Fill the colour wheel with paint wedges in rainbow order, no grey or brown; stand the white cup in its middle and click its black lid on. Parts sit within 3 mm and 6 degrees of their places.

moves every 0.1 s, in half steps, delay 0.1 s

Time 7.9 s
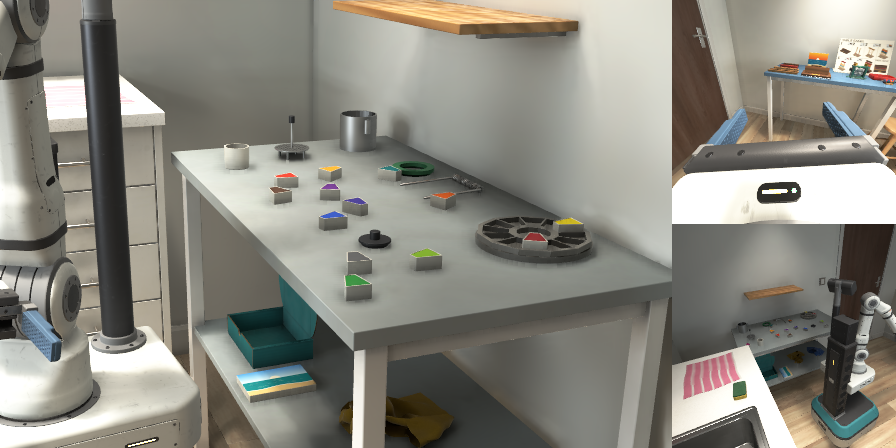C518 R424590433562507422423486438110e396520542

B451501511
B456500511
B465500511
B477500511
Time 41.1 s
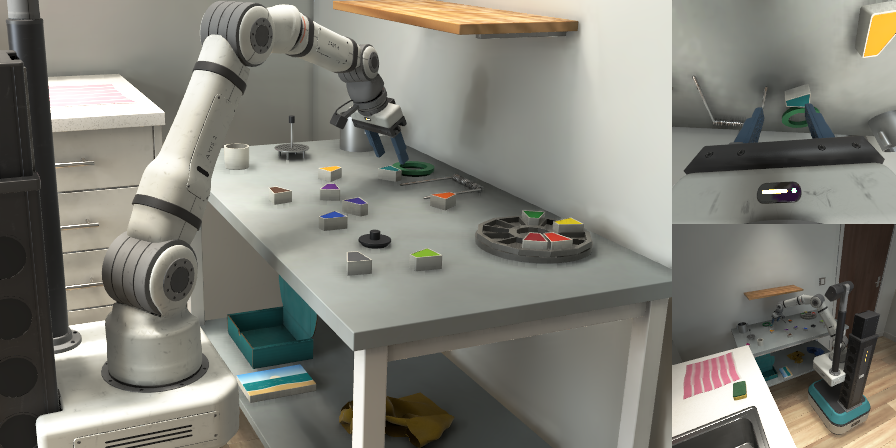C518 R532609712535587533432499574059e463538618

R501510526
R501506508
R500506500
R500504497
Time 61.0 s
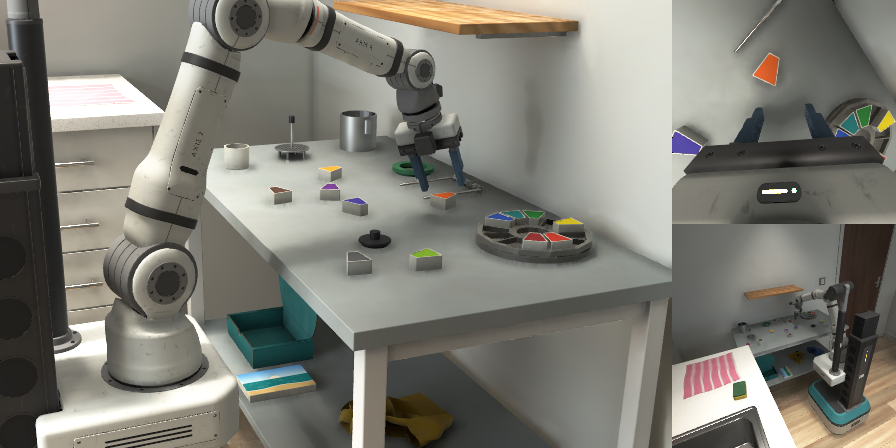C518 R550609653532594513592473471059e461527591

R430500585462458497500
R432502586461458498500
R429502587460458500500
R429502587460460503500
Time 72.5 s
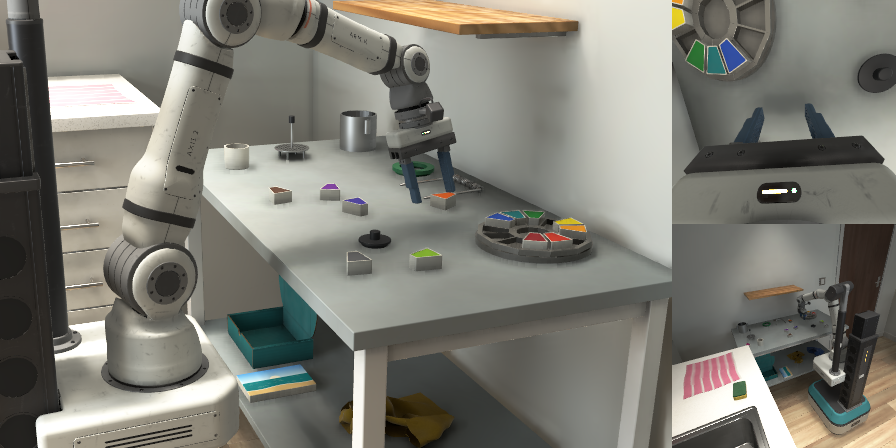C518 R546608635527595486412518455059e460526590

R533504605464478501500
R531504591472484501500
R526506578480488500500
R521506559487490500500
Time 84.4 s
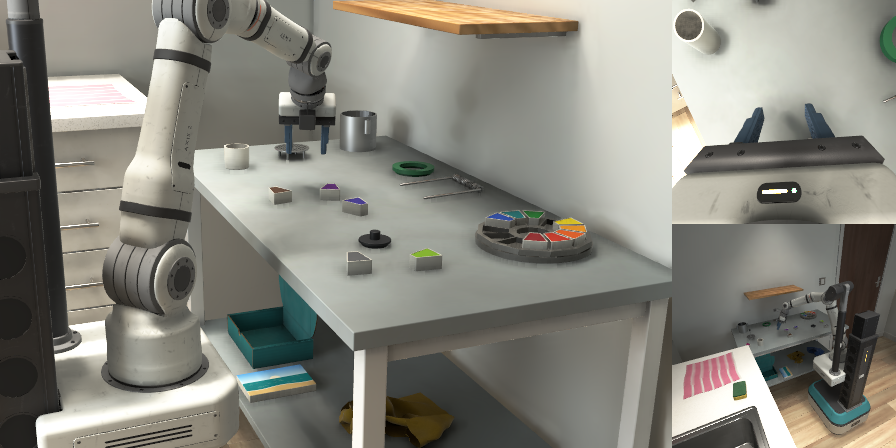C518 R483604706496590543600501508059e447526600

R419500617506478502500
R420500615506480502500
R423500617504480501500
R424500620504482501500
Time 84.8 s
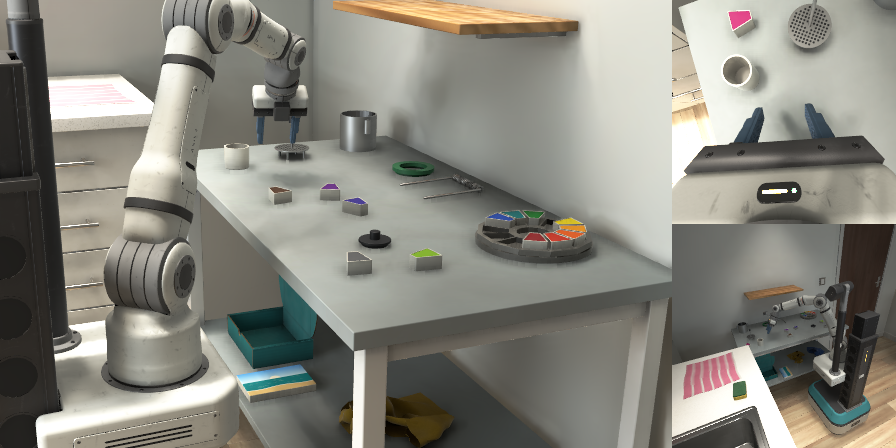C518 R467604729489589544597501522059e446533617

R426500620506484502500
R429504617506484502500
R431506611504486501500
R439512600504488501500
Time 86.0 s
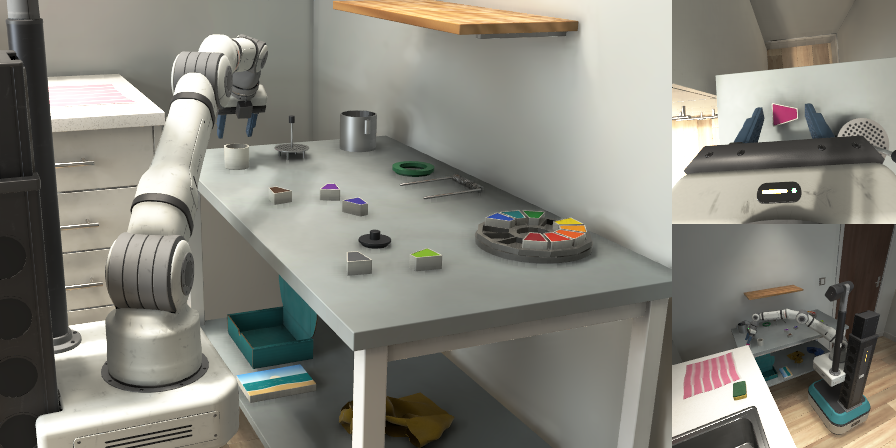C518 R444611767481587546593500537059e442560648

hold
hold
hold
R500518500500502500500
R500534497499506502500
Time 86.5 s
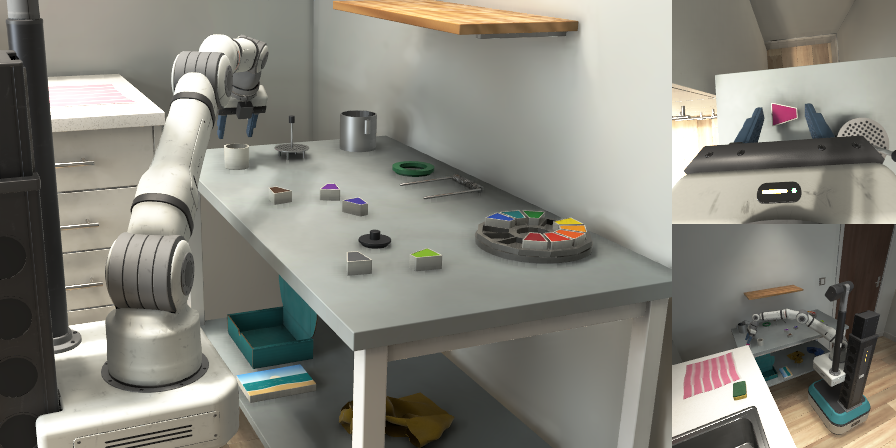C518 R444611767481587546593500537059e442560648

R500538497
R500524500500502500478
R500514500
hold
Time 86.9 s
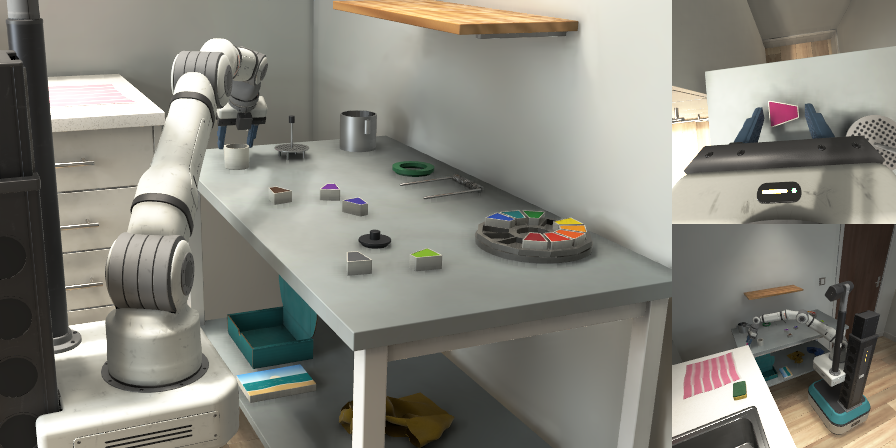C518 R444617767482587546594501535059e442560648

hold
R500500500
hold
hold
R500500500500500500493
R500500500500500500504
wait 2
R500480500
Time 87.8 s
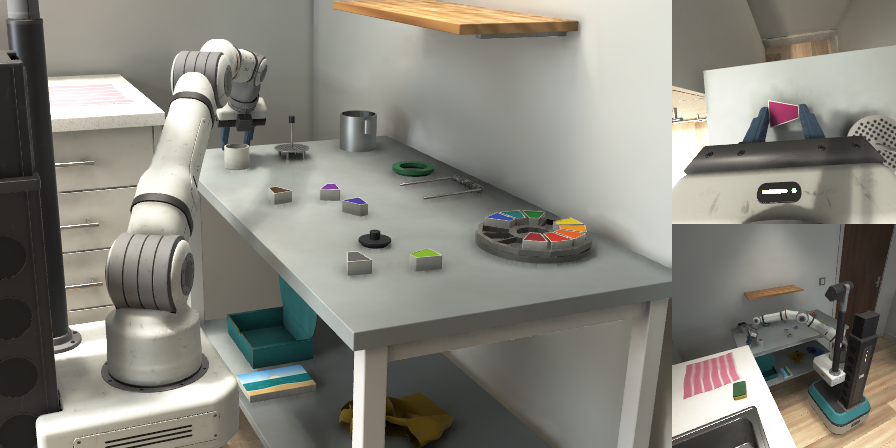C518 R444618767482587547594501535043e442560648

R502456497
R511434478
R524430455500498500500
R541440423500496500500
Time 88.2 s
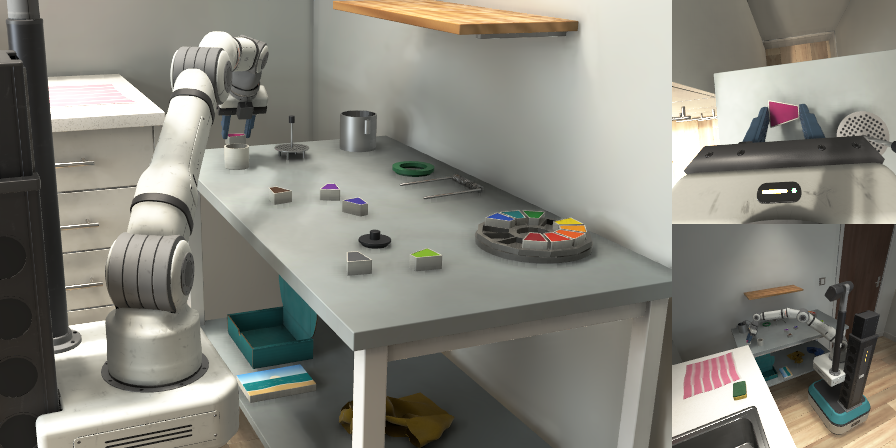C518 R445609764482587547594501535043e442558646

R556460400500494500500
R564480383500494500500
R565494381500494500500
R565502381498492499500
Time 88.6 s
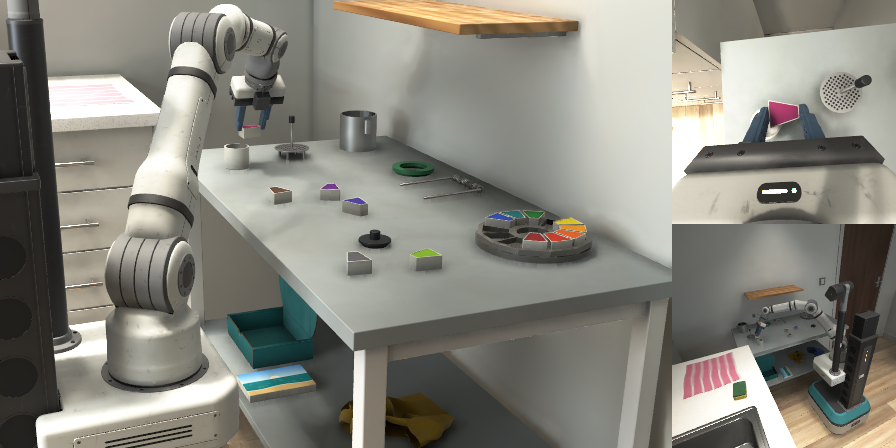C518 R456602743480586546592501538043e445542629

R568504381497492500500
R570504382497490500500
R571504383500490500500
R573502385500490500500
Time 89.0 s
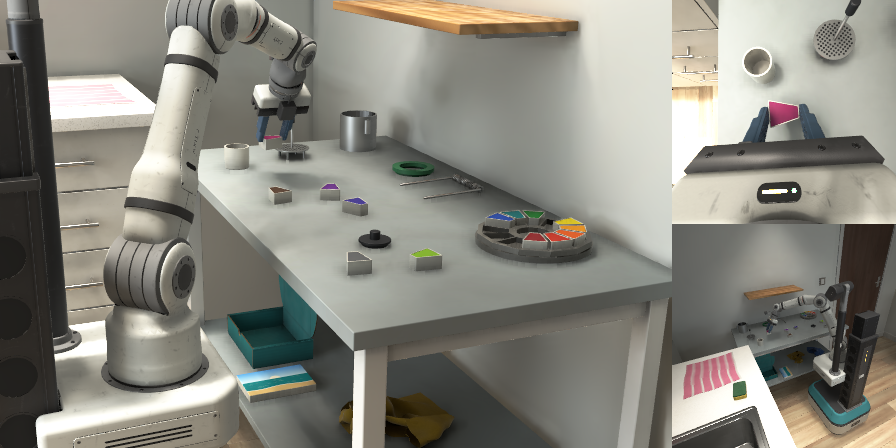C518 R470603719477586545590501544043e448531611

R576502384498490499500
R576504387498490499500
R578504388498490499500
R580504388498488499500
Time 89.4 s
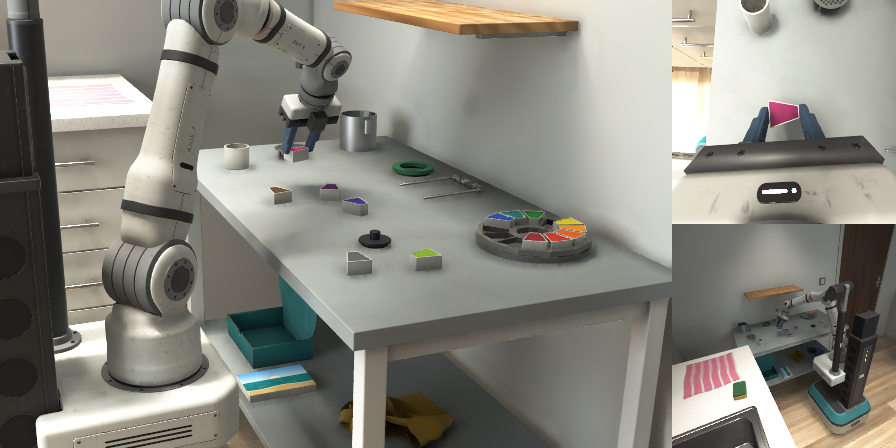C518 R486603692473586543586501551043e451525595

R582502389498488499500
R585502391500488500500
R587502393500488500500
R588504394497488500500
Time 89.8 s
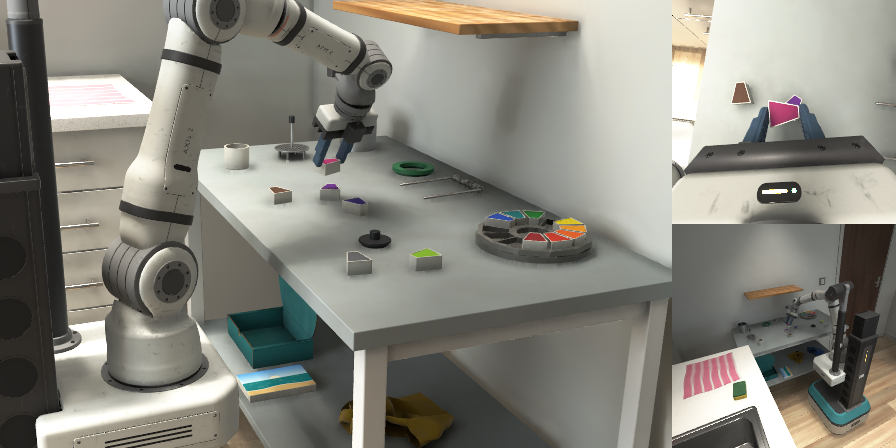C518 R501604672470586541582501557043e453524589

R590504395497490500500
R593504397498490499500
R595502399498488499500
R598502401498488499500
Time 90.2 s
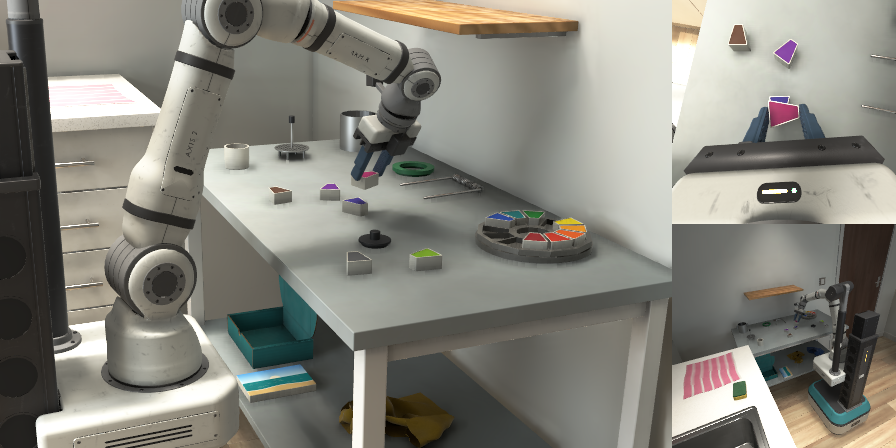C518 R518604650467586539577501563043e460525585

R600504402498490499500
R603504405498490499500
R604502406498490499500
R607502408500490500500
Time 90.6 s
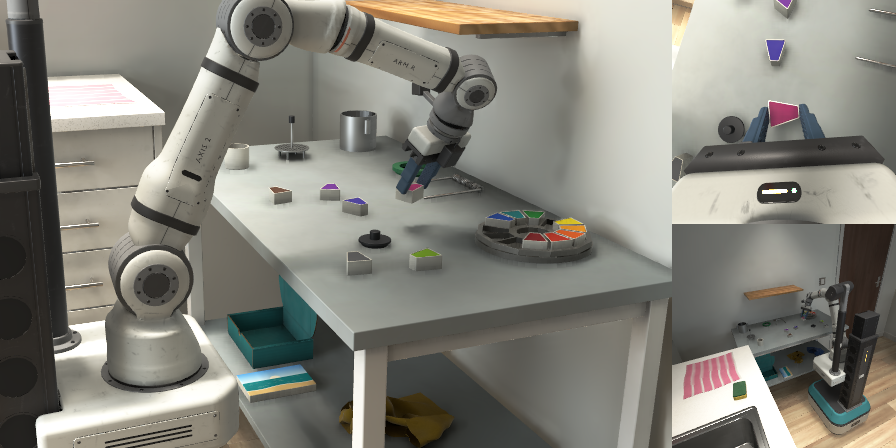C518 R538605631464586536572501569043e472529583

R606502410500492500500
R605504414498492499500
R602504419498494499500
R592504429498494499500
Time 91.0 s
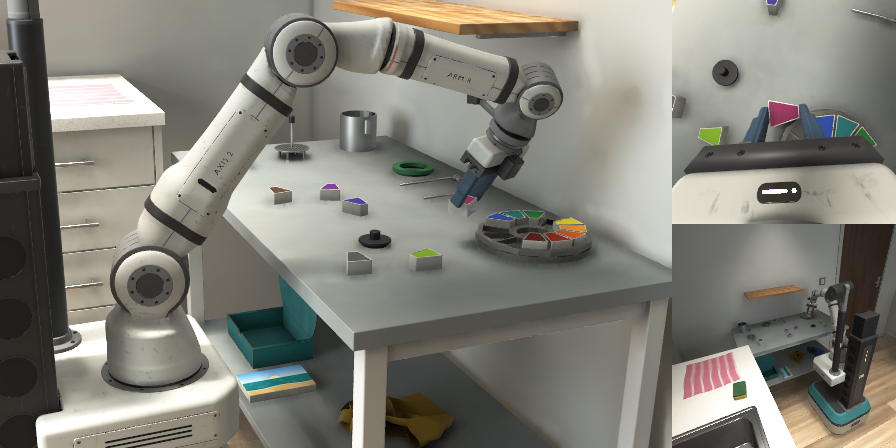C518 R561605610462586534568501573043e493541578

R577504438
R557506455500496500500
R540508467
R522510484
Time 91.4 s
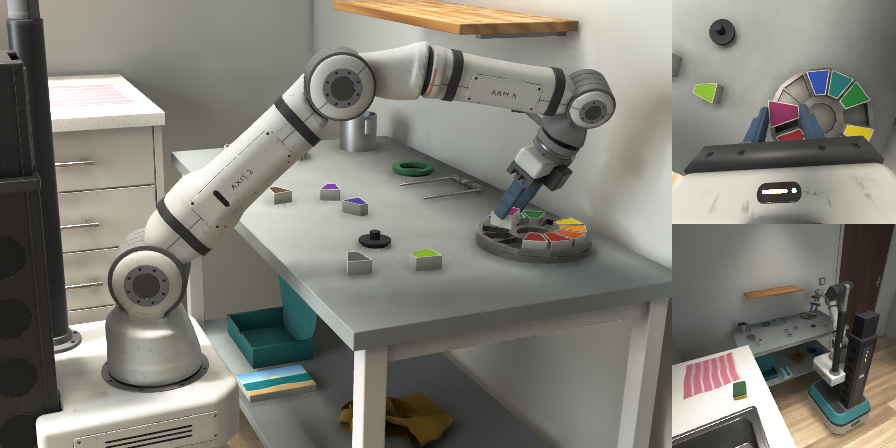C518 R573606601461586533566501575043e503549575

R506510495
R500510500
R500508500
R500506500
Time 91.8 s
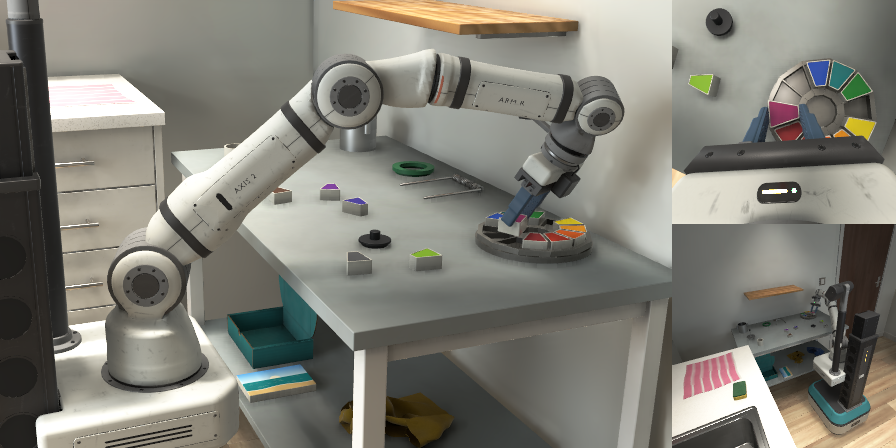C518 R575608599461586532566501575043e505552574

hold
hold
R500500500
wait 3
R500500500498500499500
R500504500
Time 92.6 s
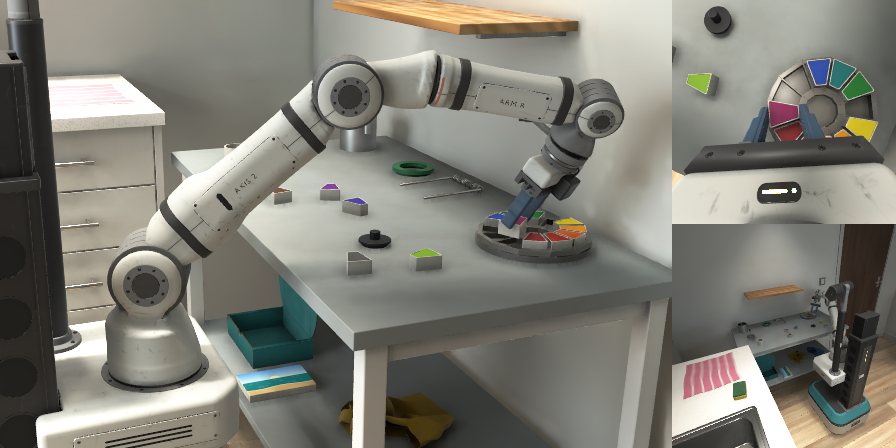C518 R575609599461586532566502575043e505552574

R498506499
R500508497
R501508498
R500510500
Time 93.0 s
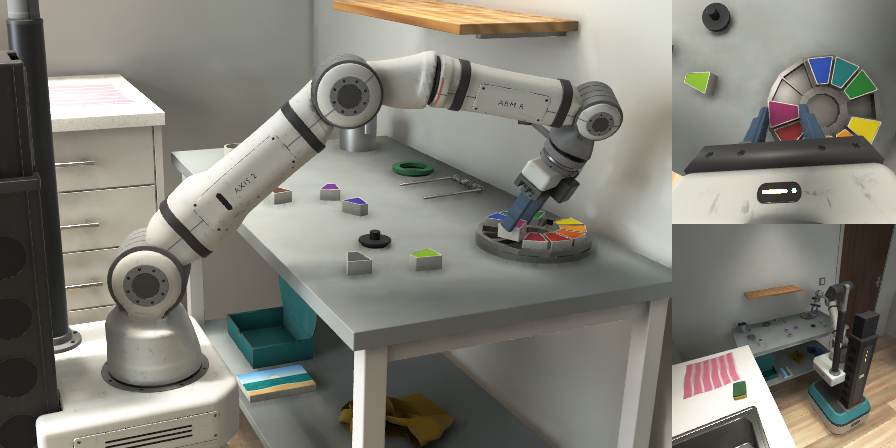C518 R575610599462587532566502575043e505552575

R500512500
R500510500
R500510500
R500510500
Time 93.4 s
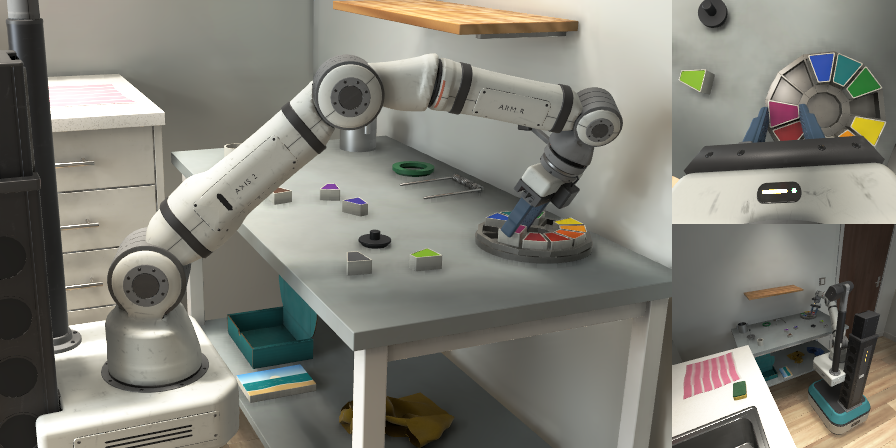C518 R575613599462587532566502575043e506552575

R500510500
R500510500
R498508499
hold
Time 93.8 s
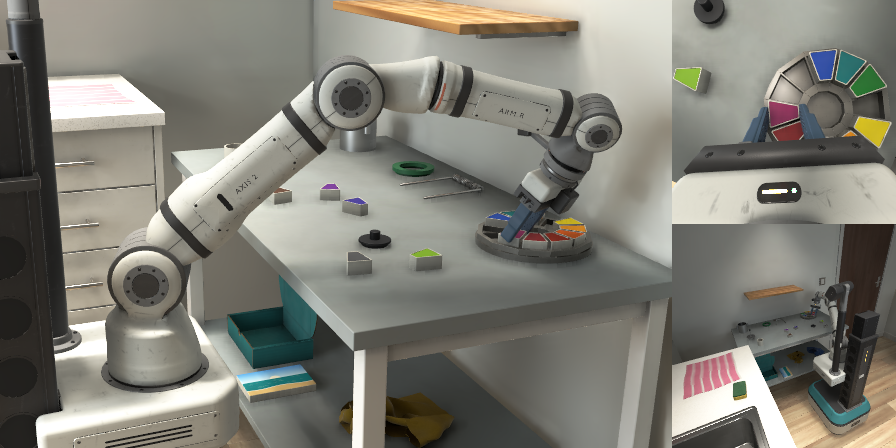C518 R575615599462587532566502575043e506552575

hold
R500502500498500499516
hold
R500502500500500500500
hold
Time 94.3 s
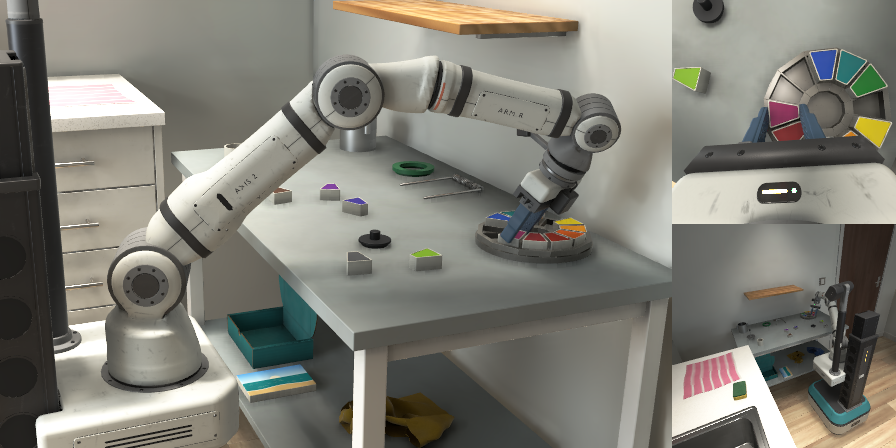C518 R575615599462587532566502575048e506552575

hold
hold
R500498500
R498486499
R496476502
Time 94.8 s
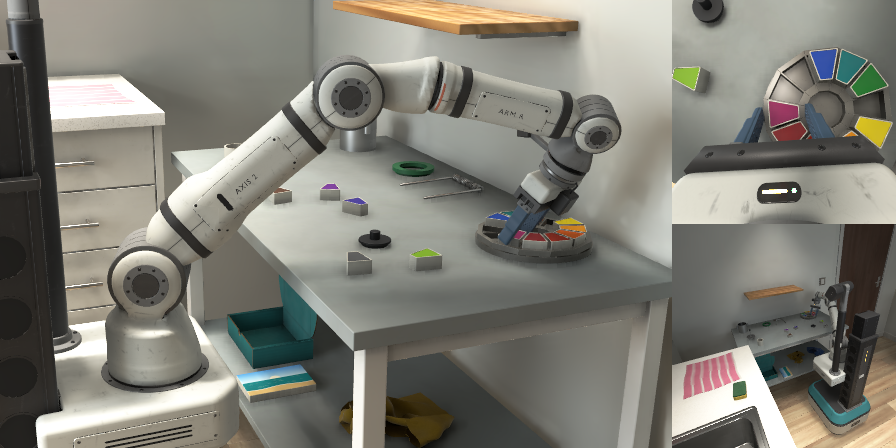C518 R575615599462587532566502575059e506552575

R486472512502496494500
R469474527504490488500
R449474544506482479500
R435476556509474472500
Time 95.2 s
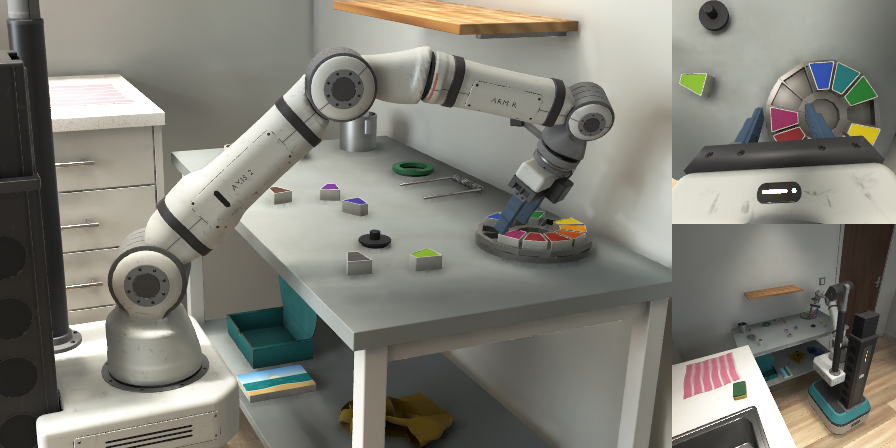C518 R572610602464588532564498577059e501548575

R427476563509466464500
R423474565509460459500
R425474566508458453500
R426476564506456452500
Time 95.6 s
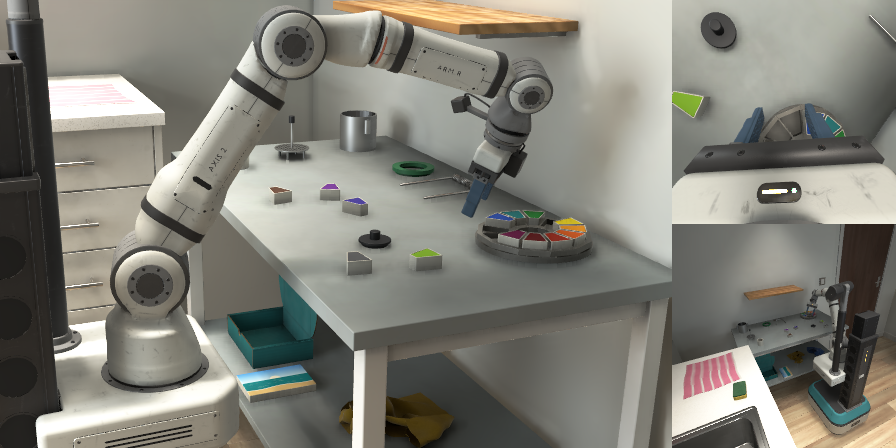C518 R558606614479593531542480589059e481533579

R427478563502454451500
R427480563499452452500
R426478561496452452500
R427478560495454454500
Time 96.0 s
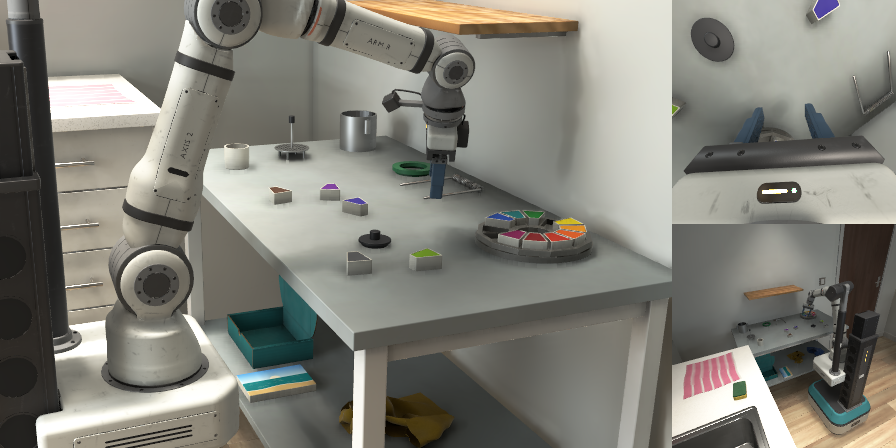C518 R543601627502596529502471596059e458524578

R426478564491454456500
R426478564490456457500
R427480563489462462500
R432482556489468469500
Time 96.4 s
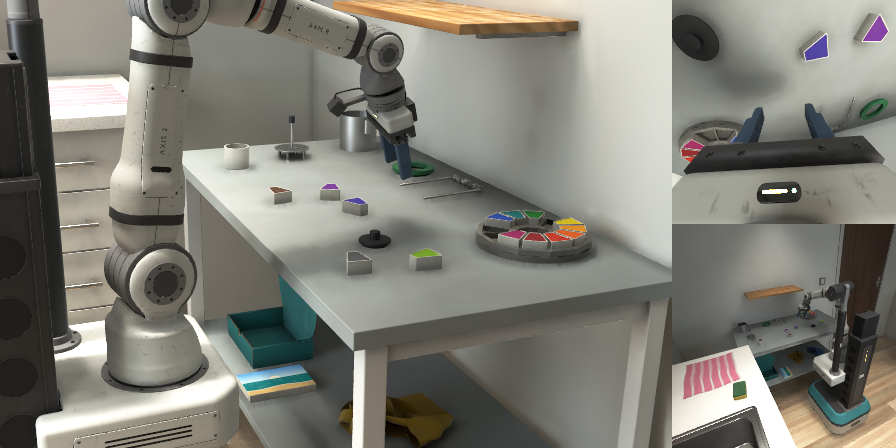C518 R528597641523593528462483591059e440520574

R442486549491476476500
R451492541492482481500
R464496531494488488500
R476500522498492493500
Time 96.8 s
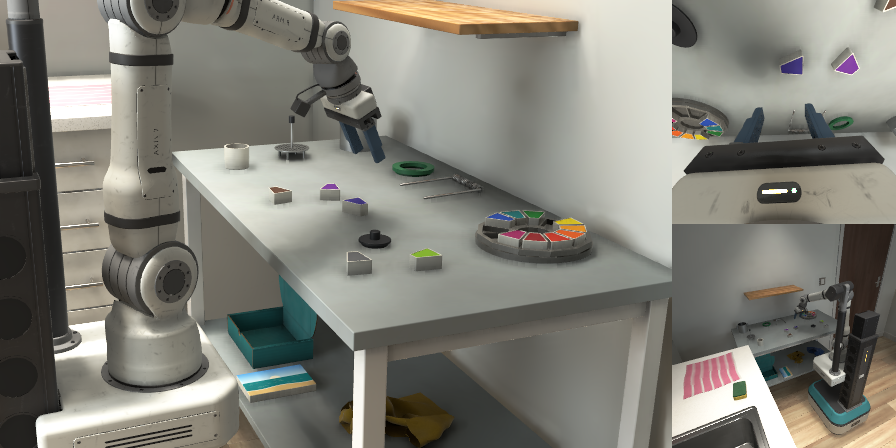C518 R516594651536589526444498583059e433520570

R490502510500496497500
hold
R500500500
hold
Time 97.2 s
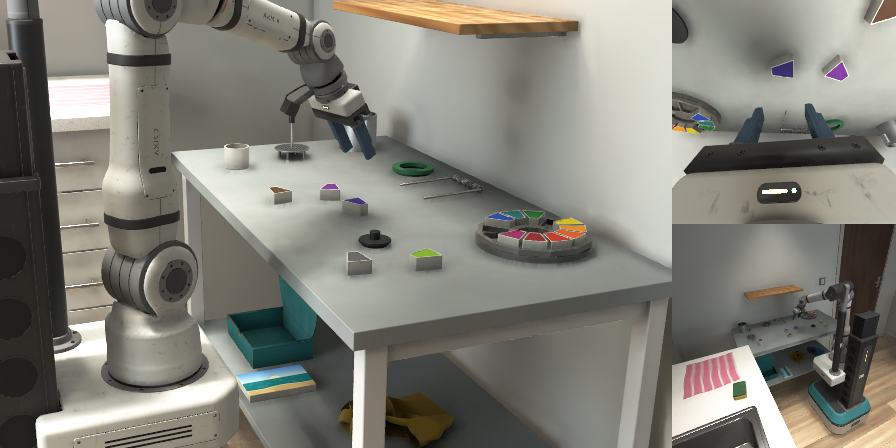C518 R513594654538588527441501581059e433520569

hold
R500510500e500510500
R500526500e500528500
R500544500e502542501
R500550500e502546501
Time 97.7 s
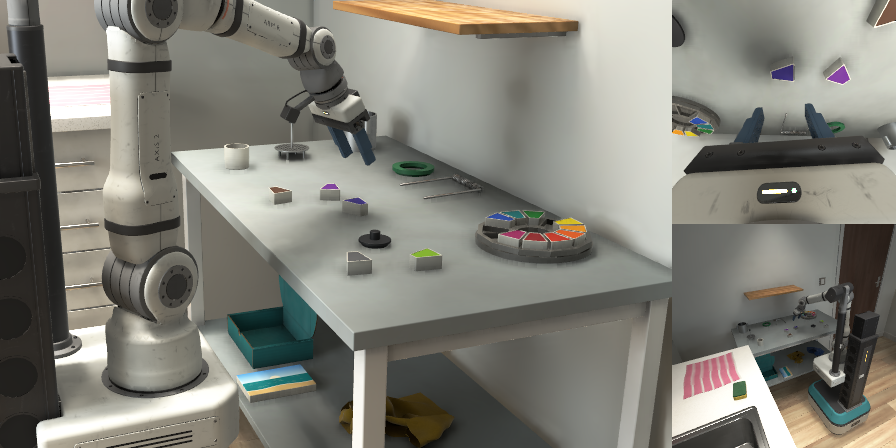C518 R513598654538588527441501581059e433522569

R500548500e502544501
R500538500e500544500
R500520500e498530499
hold
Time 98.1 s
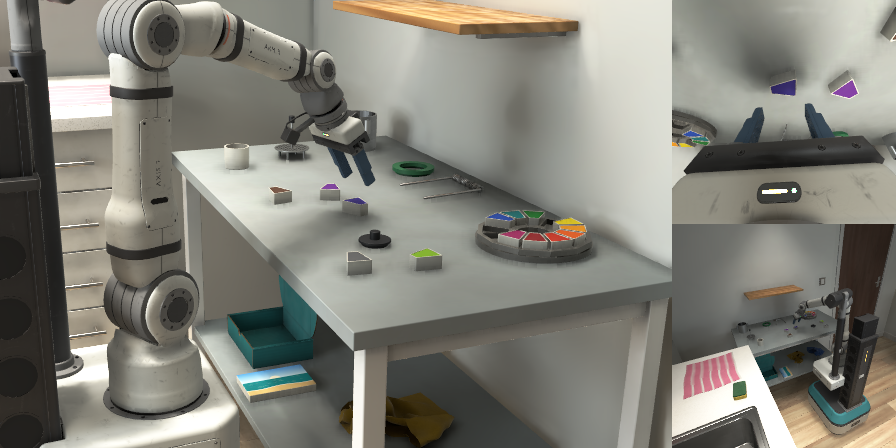C518 R513607654538589527441501581059e433533569

hold
hold
hold
R500520500
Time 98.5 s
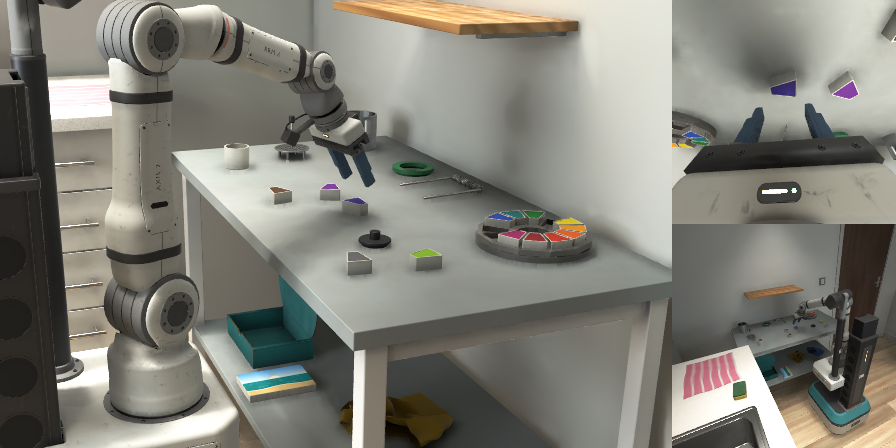C518 R513607654538588527441501581059e433533569

R502536501499502502500
R502546501
R500544500
R498534499
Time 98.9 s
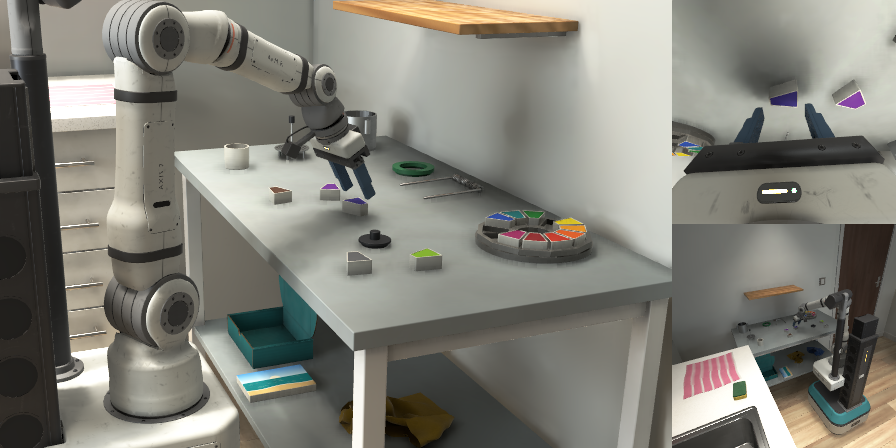C518 R513615654538589526442501581059e435533572

R500522500500500500478
R500510500
R500504500
R500502500
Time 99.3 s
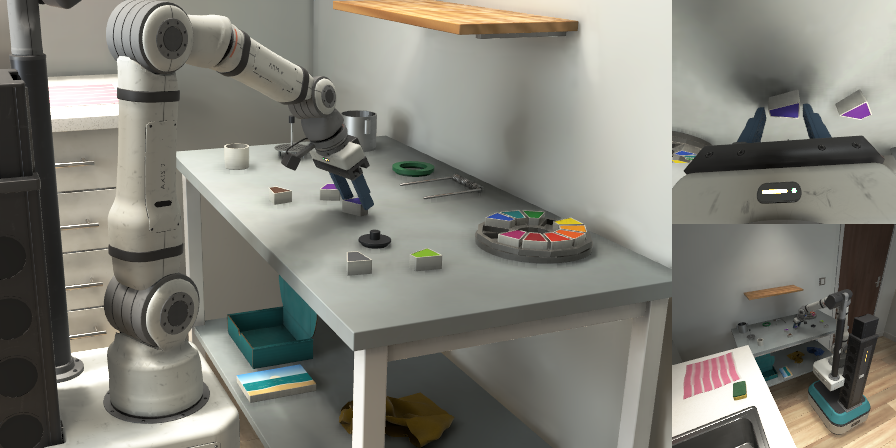C518 R513618654538589526442501581044e436533572

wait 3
R500500500500500500493
R500500500500500500504
hold
hold
R502480497
R509458494500498500500
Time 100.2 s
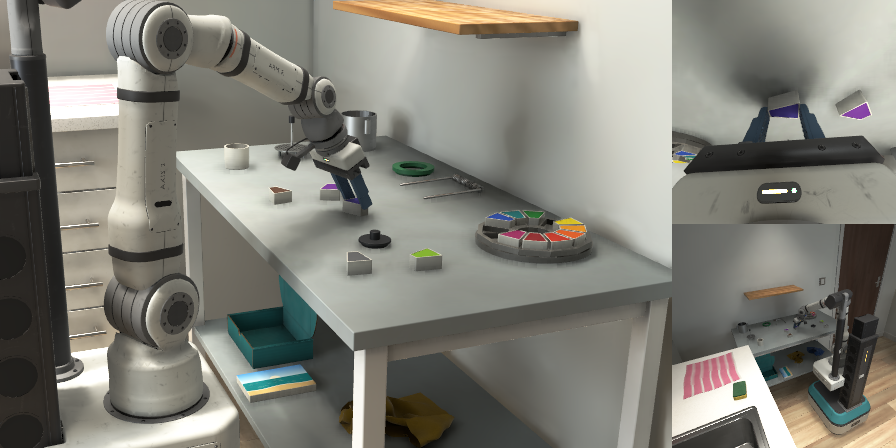C518 R513618654538589526442501581043e436533572

R530444480500492500500
R555446464500486500500
R578456447500476500500
R590472441501470498500
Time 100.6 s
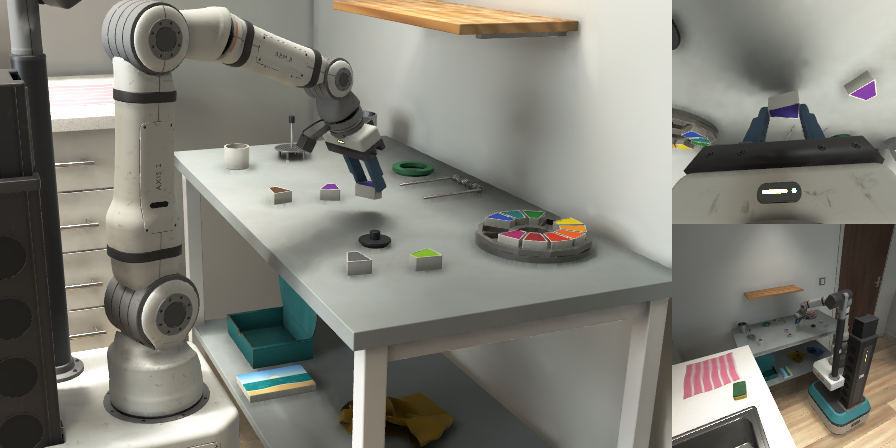C518 R521607649535589529436501577043e434533571

R596488437500464497500
R596496437500460497500
R598498434498456499500
R602500432498452499500
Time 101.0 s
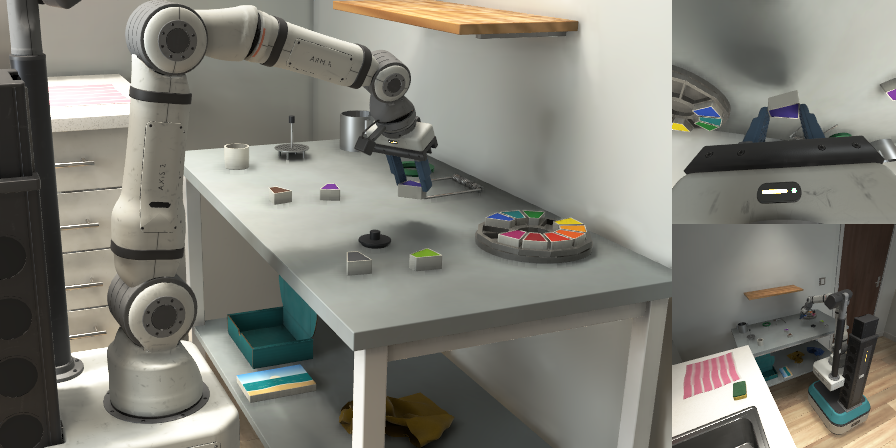C518 R542605634525589538416500554043e445534574

R601500431498454499500
R596502433501460498500
R585502441501468498500
R572504452498476499500
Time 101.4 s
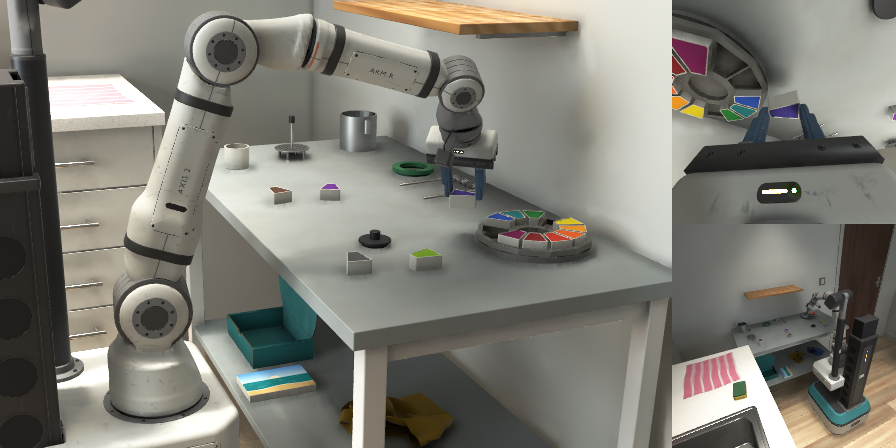C518 R560605622514589544405500530043e460537576

R552506464498484499500
R538510473498490499500
R521512486
R506512495
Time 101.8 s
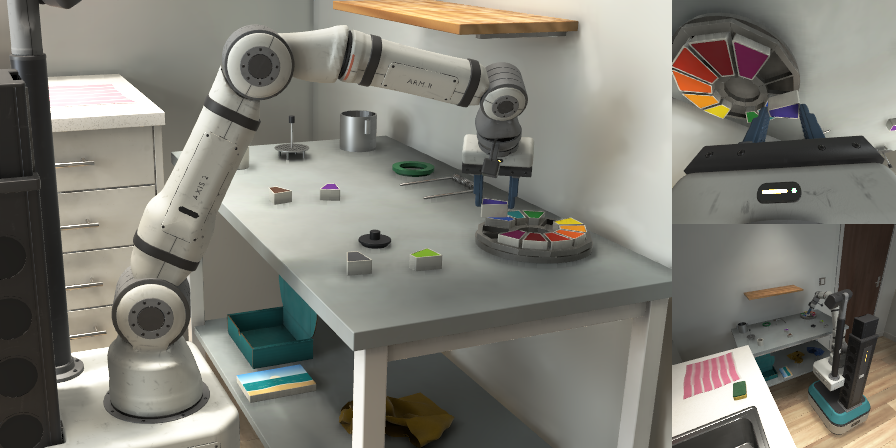C518 R570607614509589544402500520043e474542575

R500510500
R499506502
R500506500
hold
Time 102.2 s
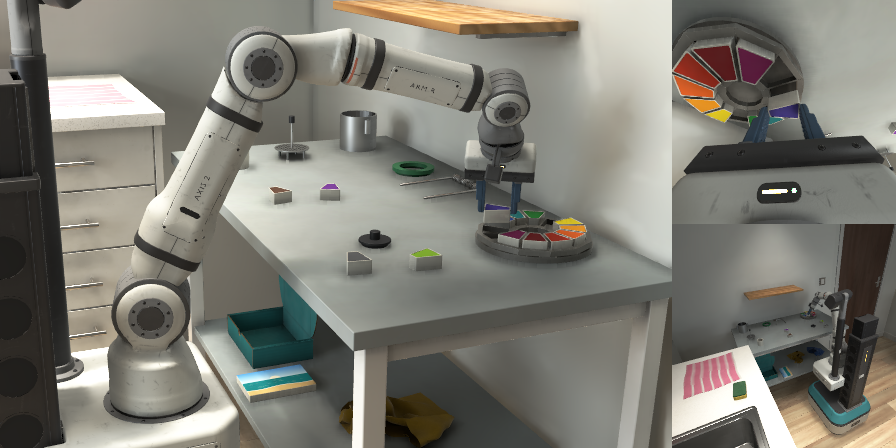C518 R570609614509589544402500520043e474542575

R498502499
hold
hold
hold
R500500500503500500500
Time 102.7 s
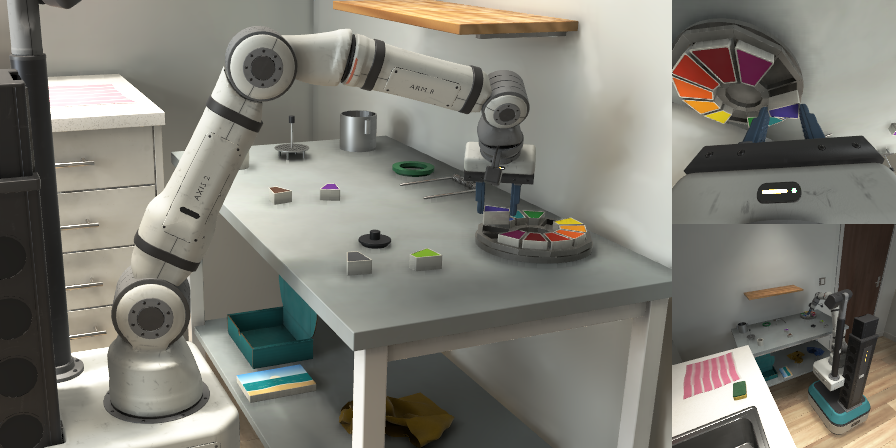C518 R570609614509589544402500520043e474542575

R502502501
R502506501503498500500
R500508503
R500510500
